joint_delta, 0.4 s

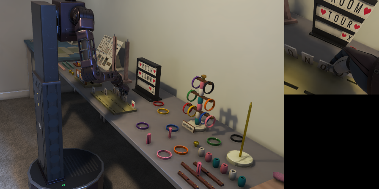R joints -7 29 -36 101 1 -40 59, 368 -90 38, 3 34 -94, 100 -9 0, 0, tips 12 33 105, 14 46 106, 6 36 62, -8 34 55, -18 33 50. Torso joints 784. Base. Camera -499 -1739 738, 49 80 -35, 86 -51 6

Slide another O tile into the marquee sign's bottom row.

R495526512597522422499501t500509497i501492496m500500495r500500496l501500497 B500500500
